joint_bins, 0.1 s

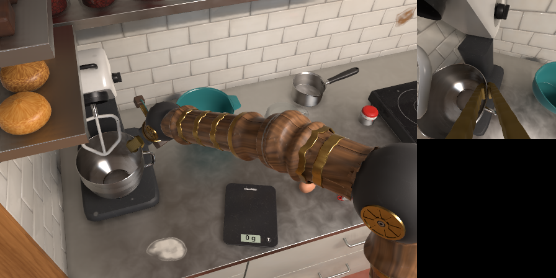R joints -29 18 105 -4 23 4, 834 446 171, 51 26 -82, 47 -88 1, 2. Camera 92 438 1098, 59 -19 -79, -29 -96 1

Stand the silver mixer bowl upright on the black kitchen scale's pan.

128 128 128 128 128 128 0
